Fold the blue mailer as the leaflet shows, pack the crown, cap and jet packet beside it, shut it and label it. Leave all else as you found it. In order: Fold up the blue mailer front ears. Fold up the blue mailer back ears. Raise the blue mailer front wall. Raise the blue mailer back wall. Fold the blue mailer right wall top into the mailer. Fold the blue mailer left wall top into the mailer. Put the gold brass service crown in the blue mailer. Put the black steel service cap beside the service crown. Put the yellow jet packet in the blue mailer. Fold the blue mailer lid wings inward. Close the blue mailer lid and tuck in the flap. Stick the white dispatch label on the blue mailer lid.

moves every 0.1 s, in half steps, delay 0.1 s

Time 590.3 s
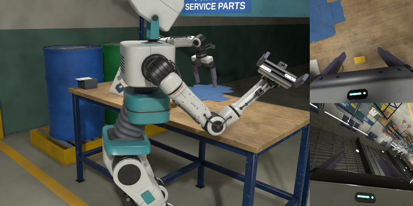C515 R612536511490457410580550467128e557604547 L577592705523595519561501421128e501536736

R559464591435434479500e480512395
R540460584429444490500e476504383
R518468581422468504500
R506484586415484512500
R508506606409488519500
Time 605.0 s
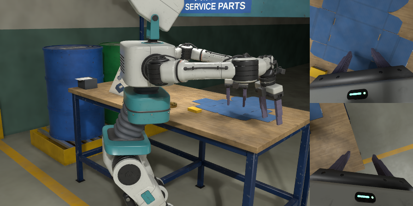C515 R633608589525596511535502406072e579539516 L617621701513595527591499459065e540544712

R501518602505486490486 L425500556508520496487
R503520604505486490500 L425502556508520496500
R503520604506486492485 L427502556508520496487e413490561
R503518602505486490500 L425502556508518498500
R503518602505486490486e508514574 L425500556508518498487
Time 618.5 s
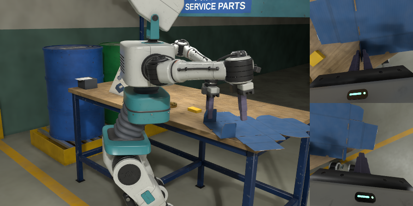C515 R598603573517598504521500402000e568536497 L574625649500600500521500402013e539540713

hold
L500500500500500500513
hold
L500494500
L500458500
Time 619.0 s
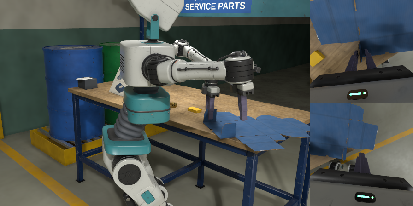C515 R598603573517598504521500402000e568536497 L574625649500600500521500402026e539539713

R504500500 L504422504500500500497
R522502503500500502500 L523420517500500498500
R542506508 L546442532
R563510515498500502500 L566470545502500498500
R577510516498500504500e526500541 L577490554502500496500e500494498
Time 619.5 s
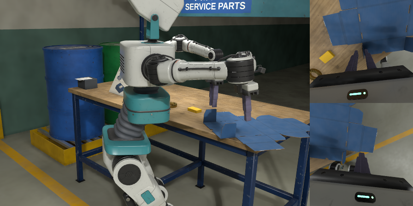C515 R606604574515599503521500402000e571537501 L583609655501600500521500402023e536533714

R581510516e526502545 L581502558502500496491
R581510516500500502500e524502545 L583502558502500494486
R579510516500500502500 L583502558
R581510516500500502500 L583502560502500494500
R581510516498500502500 L583500560502500494500
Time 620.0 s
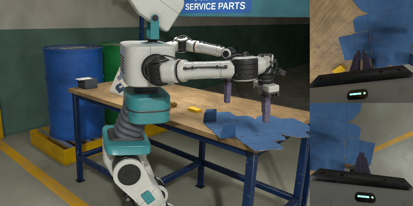C515 R628607579511599503521501402000e578538515 L605609671504600501521500402009e540535711

R579512516498500502500 L583502558502500494492
R577520516500500502500 L581512554502500494500
R571536512500500502500 L573528548
R544564508 L546558532502500496500e525528471
R518580503 L521580513
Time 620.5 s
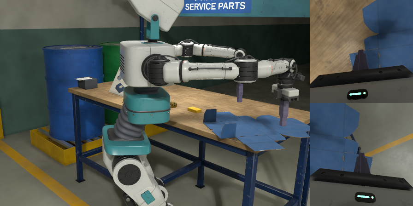C515 R647616582507600502521501402000e583544533 L624616684507600501521500402000e547541702

R504556500e502520506 L504556502
R502520502 L500520498
hold
hold
R498528502 L502528496
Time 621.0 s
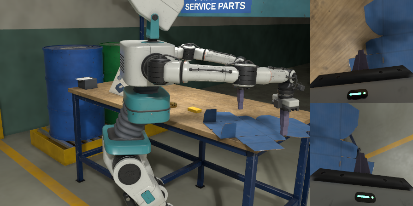C515 R647623582508600502521500402000e584547534 L625623684508600502521500402000e547544702

R496552504 L504552494
R498548504 L502548494
R500526504 L502526496
R497510514 L501510486
R495502522 L505502478
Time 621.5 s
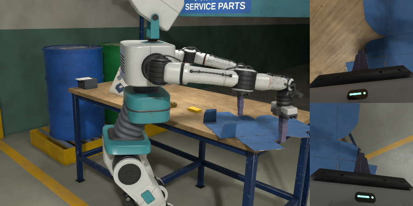C515 R647632584508600502521500402000e584552536 L625632683508600502521500402000e548549700

R497500516 L505502480
R498498506 L503498488
R499484510498500500500 L503486488500502500500
R497468512496500500500 L503468486502502500500
R495456520496500498500 L503456478504500500500
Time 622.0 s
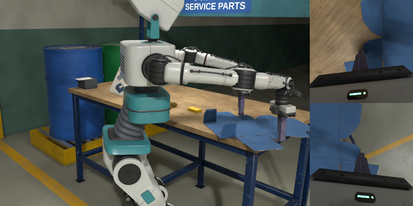C515 R646629585509600499520497402000e584550538 L626629681508600505521503402000e549548698

R493456522498500498500 L503458476504500500500
R498480504504500502500 L500482494498500500500
R503512484508498504500 L497512516492502498500
R505538478508500502500 L495536522492502498500
R503544488506500500500e497516484 L497544514494500498500
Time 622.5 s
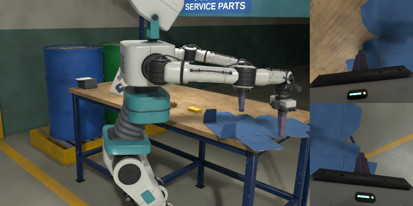C515 R647627584509600501521499402000e584550536 L625627682508600503520502402000e548547700

R500530500 L502530500e504510496
R499506512502500502500 L505508488498500500500
R497476520506500502500 L507474480494500498500
R495456520510500501500 L505456480490500499500
R494448532514498503500 L506448468484502497500
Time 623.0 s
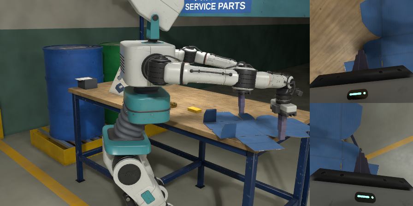C515 R646626587508600506521504402000e584549535 L626626680509600499521497402000e548547700

R490452543518498505500 L508452458482504497500
R489460553520498505500 L509460447480504495500
R487472559518498503500 L511472439482502497500
R487496557514498503500 L511496441486500499500
R487514557 L511516443492500498500
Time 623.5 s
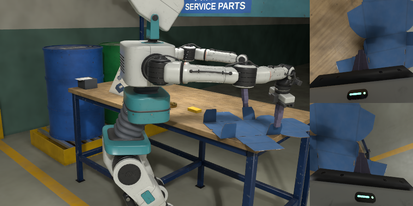C515 R643618599504598521522519404000e584548536 L629618667512598483519481404000e549546699

R487528557504500502500 L511528443496502498500
R487534557502500500500 L511534443e520512463
R490546545e500514536 L510544453
R494550534e498518532 L508550466
R497532518 L505534482
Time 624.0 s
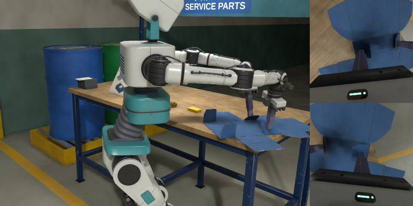C515 R640628612504597522522521405000e584553546 L631628654512598482518480404000e553551690

L502512494
hold
hold
hold
hold
